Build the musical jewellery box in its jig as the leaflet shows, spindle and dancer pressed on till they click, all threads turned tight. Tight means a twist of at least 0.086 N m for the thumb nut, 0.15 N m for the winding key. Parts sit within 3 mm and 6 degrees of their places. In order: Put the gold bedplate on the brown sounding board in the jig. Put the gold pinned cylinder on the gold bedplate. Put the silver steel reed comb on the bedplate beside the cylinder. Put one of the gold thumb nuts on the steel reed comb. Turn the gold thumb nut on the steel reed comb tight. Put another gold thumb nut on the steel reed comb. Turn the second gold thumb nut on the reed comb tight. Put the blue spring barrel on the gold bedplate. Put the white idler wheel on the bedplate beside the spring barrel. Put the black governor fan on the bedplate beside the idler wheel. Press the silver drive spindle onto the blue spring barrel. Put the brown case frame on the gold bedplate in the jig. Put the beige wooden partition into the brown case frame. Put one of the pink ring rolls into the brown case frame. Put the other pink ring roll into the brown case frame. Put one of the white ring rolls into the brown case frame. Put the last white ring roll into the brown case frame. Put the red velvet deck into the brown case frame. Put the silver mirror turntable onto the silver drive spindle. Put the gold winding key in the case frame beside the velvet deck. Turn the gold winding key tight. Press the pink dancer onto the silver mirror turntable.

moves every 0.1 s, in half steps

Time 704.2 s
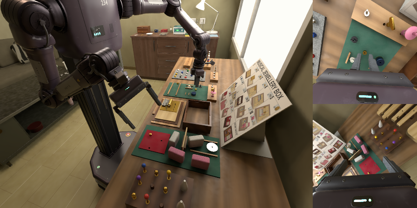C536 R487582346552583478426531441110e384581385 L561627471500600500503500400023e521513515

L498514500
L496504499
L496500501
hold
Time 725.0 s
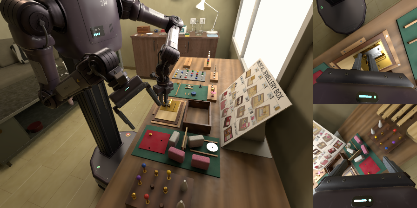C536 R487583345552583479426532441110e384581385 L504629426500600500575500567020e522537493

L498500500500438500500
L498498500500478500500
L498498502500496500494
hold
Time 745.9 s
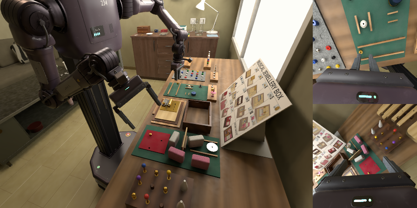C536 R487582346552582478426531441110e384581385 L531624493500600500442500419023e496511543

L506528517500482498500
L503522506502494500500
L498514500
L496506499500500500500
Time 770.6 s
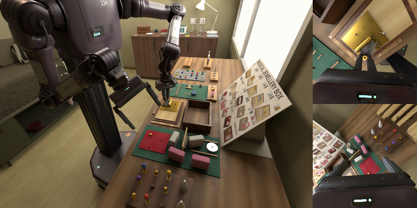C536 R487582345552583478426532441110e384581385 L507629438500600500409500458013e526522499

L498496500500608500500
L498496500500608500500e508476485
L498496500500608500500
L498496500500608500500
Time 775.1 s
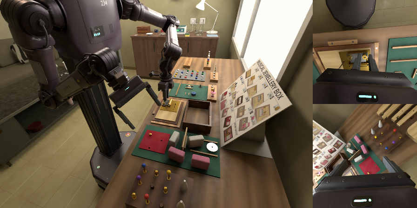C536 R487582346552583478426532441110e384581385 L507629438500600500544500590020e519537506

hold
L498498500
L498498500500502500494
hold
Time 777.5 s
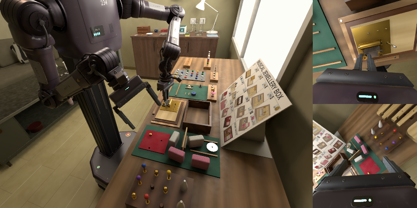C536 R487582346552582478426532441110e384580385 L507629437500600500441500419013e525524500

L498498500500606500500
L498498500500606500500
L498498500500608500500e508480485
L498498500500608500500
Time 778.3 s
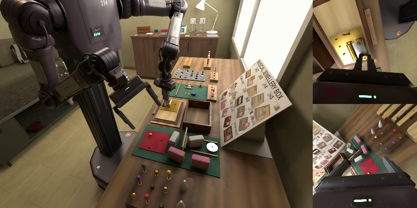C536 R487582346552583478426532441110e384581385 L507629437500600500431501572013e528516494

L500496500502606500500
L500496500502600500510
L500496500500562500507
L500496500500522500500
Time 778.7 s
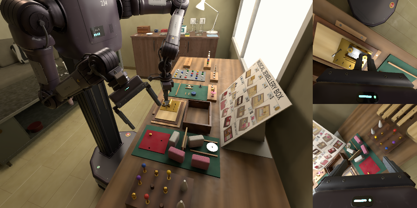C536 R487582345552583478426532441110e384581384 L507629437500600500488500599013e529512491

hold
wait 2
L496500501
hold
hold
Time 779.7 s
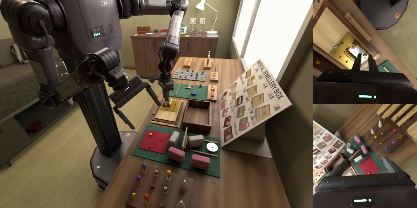C536 R487582345552583479426532441110e384581385 L507629437500600500452500588020e529514493

L498500500500398500500
L500500500500398500500
L498500500498398500500
L498498500500398500500e496516513
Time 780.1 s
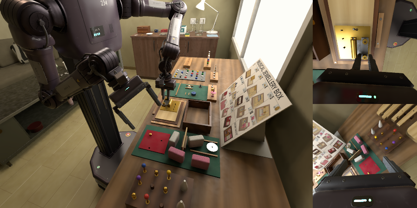C536 R487582345552583479426532441110e384581385 L507629437500600500407500537020e527519497

L498498500500398500500
L498498500500398498500
L498500500500398498500
L498500500500398500500e497510506
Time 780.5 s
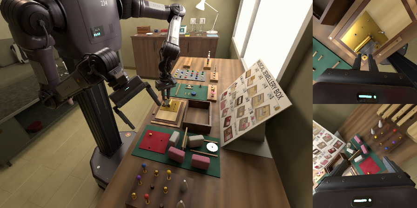C536 R487582346552582478426532441110e384581385 L507629437500600500412500452020e526523499

L498498500500398500500
L498498500500398500500
L498500500500398500500
L498500500500398500500
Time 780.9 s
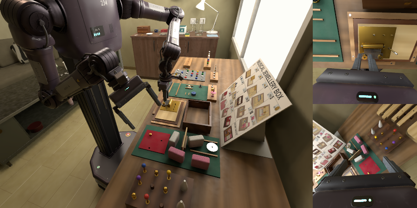C536 R487582346552582478426532441110e384581385 L507629437500600500472500404020e525526501

L498498500500398498500
L498498500500396498500e495512505
L498500500500398500500
L498500500500398500500
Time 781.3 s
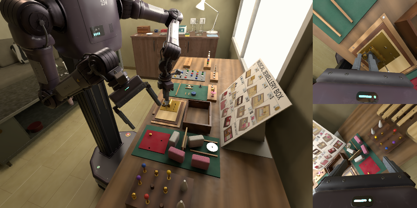C536 R487582346552582478426532441110e384581385 L507629438500600500548500412020e523529503

L498498500500398500500
L498498500500398500500e496510502
L498500500500398500500
L498498498500396500500
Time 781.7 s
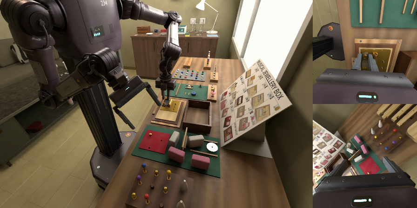C536 R487582346552583479426532441110e384581385 L507629437500600500596500472020e522532504

L498500500500404500492
L498500500500442498500
L498498500500480498500
L498498500
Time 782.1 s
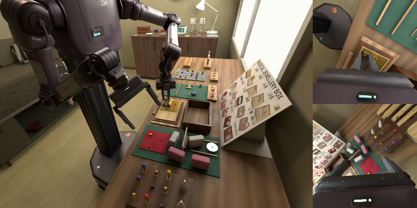C536 R487582346552582478426532441110e384581385 L507629437501600500600499508015e520534505

hold
L498500500500500500494
hold
hold
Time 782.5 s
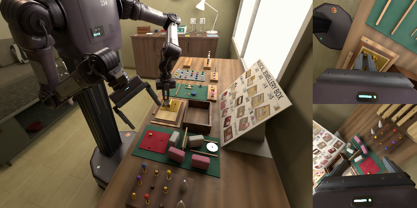C536 R487582346552582478426532441110e384581385 L507629437501600500600499508013e520534505

L498500500500508500500
L498500500500542500500
L498500500500580500500e509484489
L498500500500596500500
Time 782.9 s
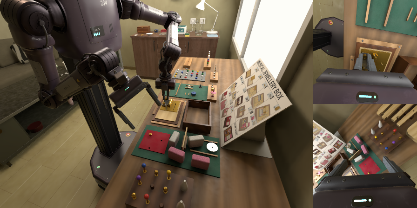C536 R487582346552582478426532441110e384581385 L507629437501600500597499476013e521532505

L498500500502598500500
L498500500502598500500
L498500500500598500500
L498498500500598500500
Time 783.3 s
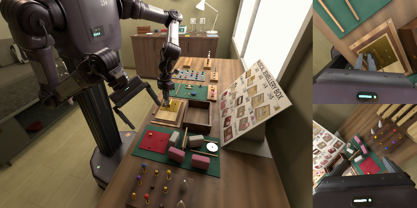C536 R487582345552582478426532441110e384581385 L507629437500600500547500412013e523530503

L498498500500598500500e509482491
L498498500500598500500
L498498500502600500500
L498498500502600500500
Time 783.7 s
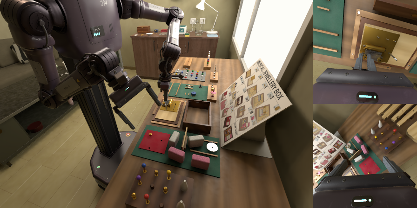C536 R487582346552583478426532441110e384581385 L507629437500600500473500404013e524526502

L498498500500598500500
L498498500500598500500e507484489
L498498500500598500500
L498498500500598500500
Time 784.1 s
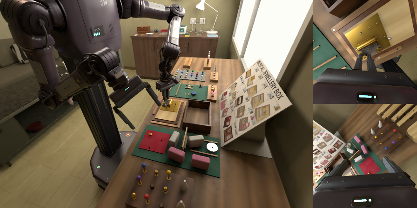C536 R487582345552582478426532441110e384581385 L507629437500600500415500448013e526523500

L498498500500600500500
L498498500500600500500e508478483
L498498500500600500500
L498498500500600500500
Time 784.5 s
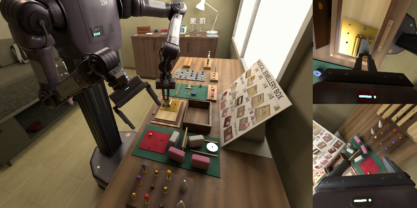C536 R487582346552582478426532441110e384580385 L507629437500600500401500511014e527519497

L498498500502600500500
L498498500500600500500
L498498500500592500500
L498498500500556500500
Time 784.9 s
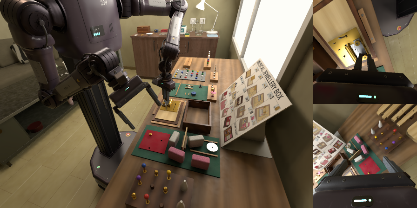C536 R487582345552582478426532441110e384580385 L507629437500600500434500575014e528516494

L498498500500520500500
hold
hold
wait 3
L498498500500530500500
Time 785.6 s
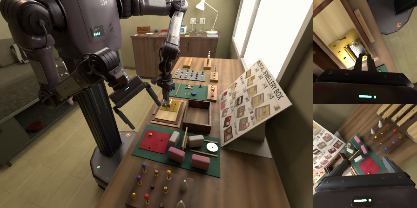C536 R487582346552582478426532441110e384580385 L507629437500600500443500582014e528516494

L498498500500554500500e504484483
L498498500500540498500
hold
hold
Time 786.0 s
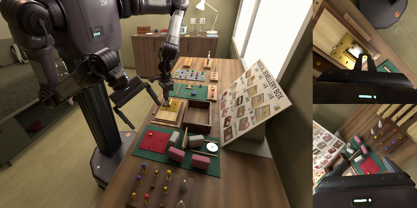C536 R487582345552583478426532441110e384581385 L507629437501600500463500593014e529513492

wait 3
L498498500500500500510
L498498500500500500506
hold
hold
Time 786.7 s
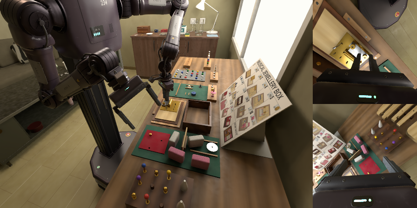C536 R487582346552582478426532441110e384581385 L507629437500600500463500593023e529513492

hold
hold
L500490502
L502476502
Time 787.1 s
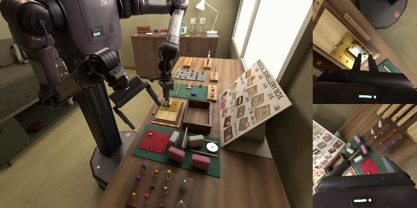C536 R487582345552583478426532441110e384581385 L508627438500600500463500593020e529513493

L513472504500486500500
L528480513500460500500
L541490519500438500520
L551496522500428500500
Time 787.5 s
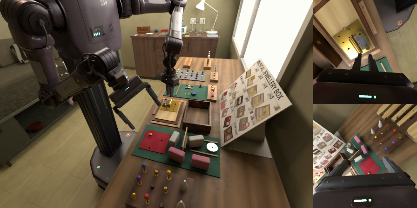C536 R487582345552582479426532441110e384581385 L514624440500600500440500580020e527511499

L555500523500426500500
L555500523500426500500
L555498523500426500500
L555498523500426498500
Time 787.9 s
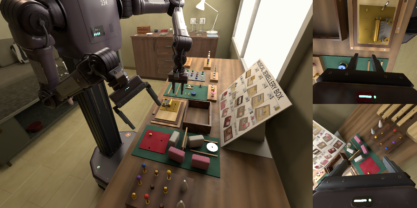C536 R487582346552582478426532441110e384581385 L528624446500600500404500527040e525512506

L555498523500426500500
L555498523500426500500e496498513
L555498523500426498500
L555498523500426498500
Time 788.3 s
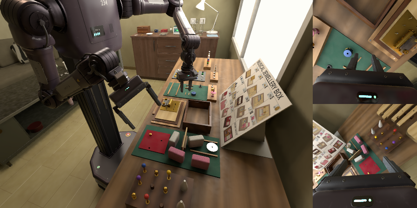C536 R487582346552583478426532441110e384581385 L541624451500600500405500470040e524513510

L555498523500426500500
L555498521500426500500
L545504518500436500500
L532510514500454498500
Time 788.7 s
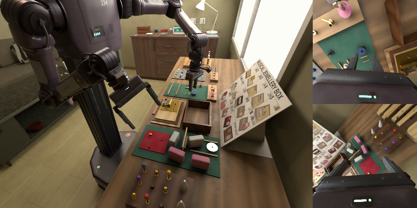C536 R487582346552582478426531441110e384581385 L551624455500600500429500430040e523515511

L519514508500474498500
L506516503500490500500
L498512500
L496506499
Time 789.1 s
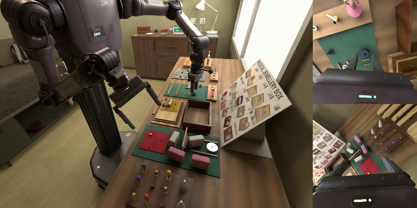C536 R487582346552582478426531441110e384581385 L554628456500600500438499422040e523517510

L498502498
hold
hold
hold
L498506498
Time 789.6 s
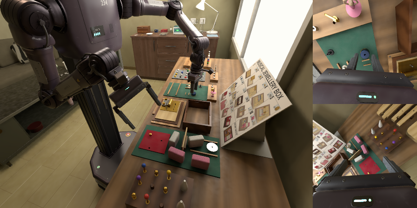C536 R487582346552583478426532441110e384581385 L554628456500600500438500422040e523517510

L500516498
L500520498
L498516498
L498508500502500498500
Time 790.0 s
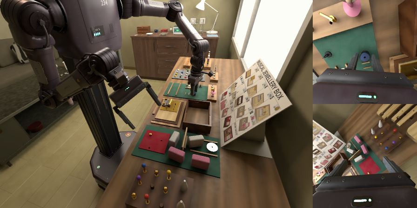C536 R487582346552583478426531441110e384581385 L554632456500600500438500422040e524519508

hold
hold
L496498499500500500492
hold
hold
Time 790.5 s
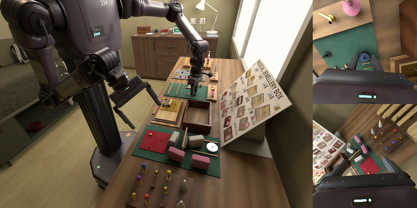C536 R487582346552582478426531441110e384581385 L554633456500600500438501422040e524519507

L498498500
L498498500500500500492
hold
L498498500500500500492
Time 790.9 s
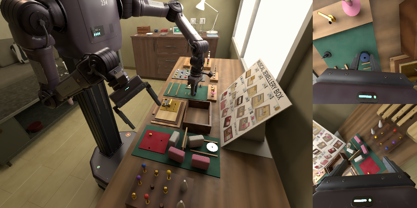C536 R487582346552583478426531441110e384581385 L554633456500600500438500422030e524519508

hold
hold
hold
L498482500
L494462497
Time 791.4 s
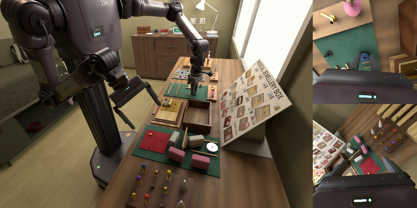C536 R487582346552583478426531441110e384581385 L554630456500600500438500422029e524518508

L477444481e499474510
L457436463500498500500e504472499
L438456445
L425482435
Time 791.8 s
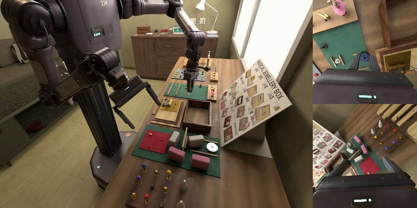C536 R487582346552582478426531441110e384581385 L546620449501600500438500421029e524514509

L418496430
L418498430
L423500433
L430500439
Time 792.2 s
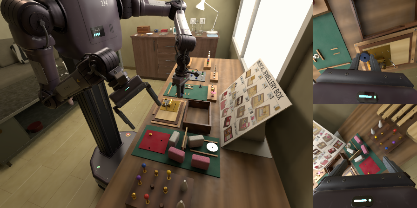C536 R487582346552583478426531441110e384581384 L527620432500600500438500421029e527517499

L446506455
L464512472
L484514486
L496514497
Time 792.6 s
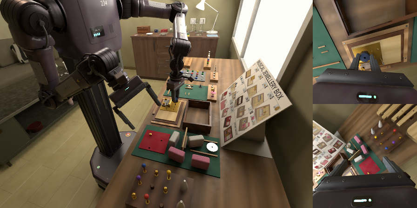C536 R487582345552582478426532441110e384581384 L521623426500600500438500421029e528520492

L498510502
L498506502
hold
L500500500
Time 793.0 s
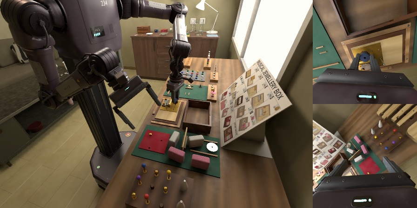C536 R487582346552582478426532441110e384581385 L521625426500600500438500421029e528521491

L500500500
hold
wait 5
L498500500
L498502500
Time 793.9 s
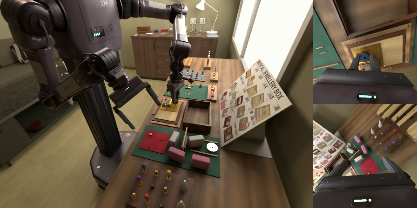C536 R487582346552582478426532441110e384581385 L521625426500600500438500421029e528521491

L498504500e501496494
L498506500
L500506500
L498508500
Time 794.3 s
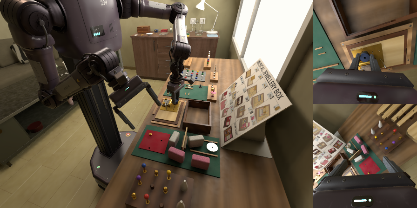C536 R487582345552582478426532441110e384580385 L521626426500600500438500421029e528521491

L498510500
L498512500
L498510500
L498506500
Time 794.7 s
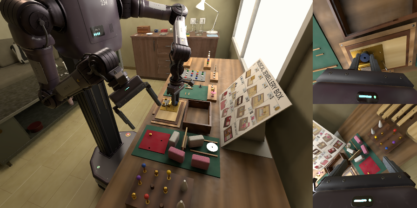C536 R487582345552583478426532441110e384580385 L521629426500600500438500421029e528522490

L498502500
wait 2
L498500500500500500510
L498500500500500500507
hold
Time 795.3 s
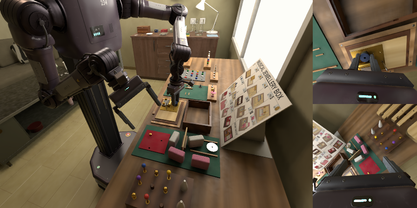C536 R487582346552582478426532441110e384580385 L521629426500600500438500421036e528523490

hold
L498492500
L500478502
L506470515500508498500
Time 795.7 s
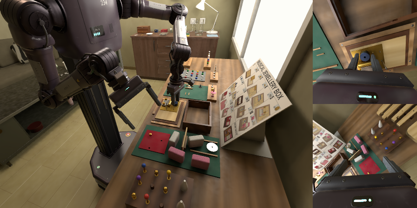C536 R487582345552582479426532441110e384580385 L521627427500600500438500421036e528522490

L517472538500522500500
L530482561500538500485
L540492577500550500500
L546498587500554500500
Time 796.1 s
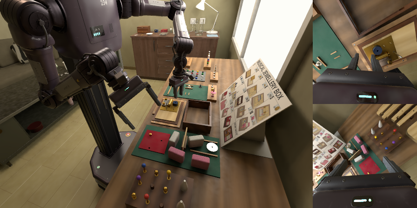C536 R487582345552582479426532441110e384580385 L528623439501600500420500441036e526516502

L548498589500554500500
L548498587500556500500
L546498589500556500500e476478549
L546498587500556500500
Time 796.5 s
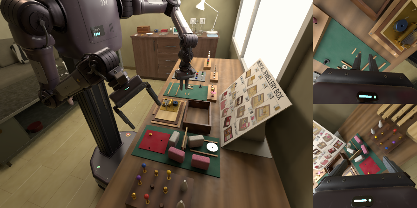C536 R487582346552583478426532441110e384581385 L538624459500600500402500479021e520512517

L546498587502556500500
L543500585502556500500e471502540
Re502498502 L542500577500552500500
L532510562500540500500
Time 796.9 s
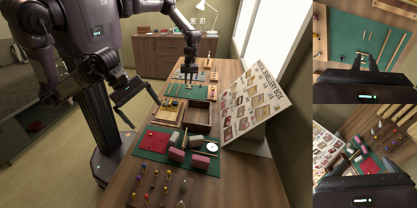C536 R487582346552582478426532441110e384580385 L549624477500600500402500520021e514511526

L519524536500524498500
L506528515502512498500
L501520504
L498510498
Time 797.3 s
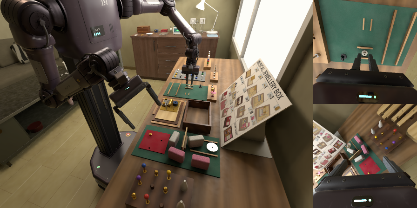C536 R487582346552583478426531441110e384581385 L552629482500600500405500531021e514512526

L496504499
hold
L498500500
hold
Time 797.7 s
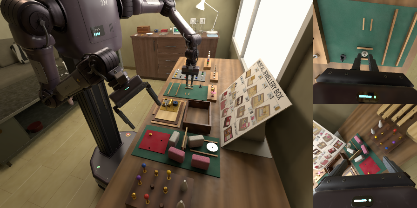C536 R487582346552582478426532441110e384581385 L551630482501600500405500531021e514513526

hold
L498496498
L498502498
L500512498
L500518500
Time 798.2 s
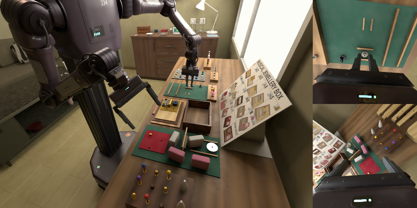C536 R487582346552582478426531441110e384581385 L552632482501600500405500531021e515513525

L498516500
L498512500
hold
hold
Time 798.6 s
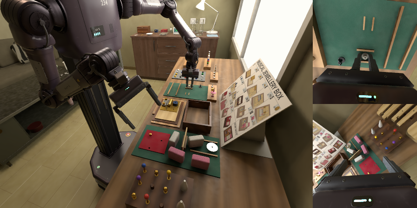C536 R487582346552582478426531441110e384581385 L552635482500600500405500531021e515514524

L496498501500500500494
hold
hold
hold
L498496498500500500494
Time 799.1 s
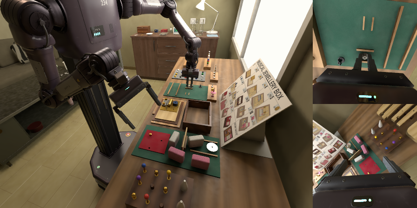C536 R487582346552582478426531441110e384581385 L552635482500600500405500531015e515514524

hold
L498498500500500500496
L498498500
hold
